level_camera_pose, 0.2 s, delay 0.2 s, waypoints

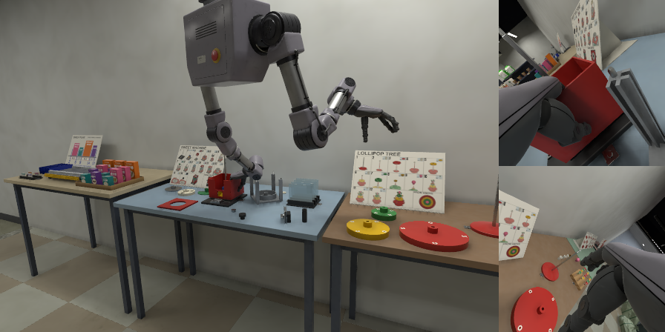R 519 130 1196, 30 92 -25, 95 -31 0, 96, tips 15 -12 123, 26 105 124, 5 106 125, -16 106 122, -40 102 103. L -87 459 1640, -20 97 14, 78 24 -58, 0, tips 15 -39 124, 21 -53 126, 5 -52 124, -11 -49 122, -29 -49 109. Base. Camera 524, -1 20 98, 100 4 0
R630532549530592475595469500096t500500500i500500500m500500500r500500500l500500500 L478615660480597514578524442000t500500500i500500500m500500500r500500500l500500500 B500500500

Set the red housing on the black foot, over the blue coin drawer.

R630533549 L478617660481597515578524442000t504471485i498520491m500502499r500506497l499501500
